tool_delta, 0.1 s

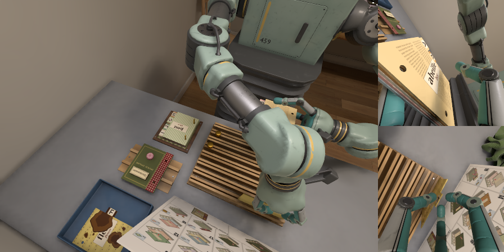R 223 465 97, 30 94 -15, -41 -2 -91, 22, tips 0 -19 146, 17 10 146, -16 9 146. L 256 406 349, -91 2 42, -1 -100 1, 65, tips 0 41 147, 35 -20 147, -35 -20 147. Base. Camera 588, 2 81 59, 100 -2 0

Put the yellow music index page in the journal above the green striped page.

R496496510500500500499t500499501i501500501m499501501 L500500500500500500499t500500500i501501499m500500500 B500500500
